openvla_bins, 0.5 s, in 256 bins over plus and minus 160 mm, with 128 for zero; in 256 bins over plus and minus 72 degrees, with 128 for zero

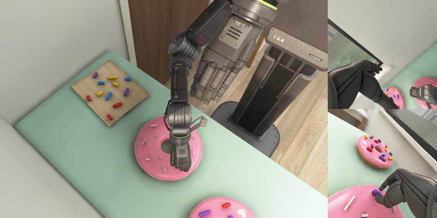R 66 187 825, -1 49 87, 8 87 -49, 5, tips 12 27 104, 13 51 105, 5 38 53, -9 36 47, -18 35 43. L 87 -60 447, 0 49 87, 63 -67 38, 81, tips 13 10 103, 18 -89 104, 3 -90 105, -11 -90 102, -24 -88 86. Base. Camera 1683, 1 -49 -87

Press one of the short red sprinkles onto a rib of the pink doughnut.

58 75 143 128 141 151 39 128 125 128 127 132 128 128 127 134 128 127 133 128 126 131 128 127 128 128 128 128 255 128 128 128 128 128 128 128 128 128 128 128 128 128 128 128 128 128 128
